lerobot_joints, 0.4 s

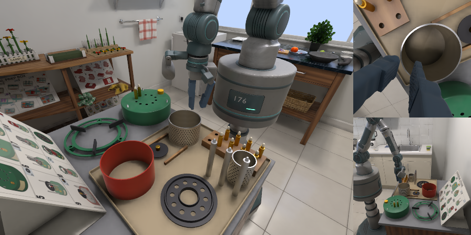R joints 24 27 132 -1 20 129, 388 -159 133, 0 -1 -100, 48 -88 1, 21. Torso joints 272. Base. Camera 917 19 454, -75 -35 -56, -43 90 2
{"j1.pos": 23.7, "j2.pos": 27.4, "j3.pos": 132.4, "j4.pos": -1.2, "j5.pos": 20.0, "j6.pos": 128.6, "grip.pos": 24, "t1.pos": 272.2, "forward.pos": 0.0, "left.pos": 0.0, "turn_left.pos": 0.0}

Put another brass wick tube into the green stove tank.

{"j1.pos": 9.3, "j2.pos": 28.9, "j3.pos": 135.0, "j4.pos": 0.5, "j5.pos": 16.1, "j6.pos": 136.8, "grip.pos": 24, "t1.pos": 272.2, "forward.pos": 0.0, "left.pos": -0.1, "turn_left.pos": 0.0}
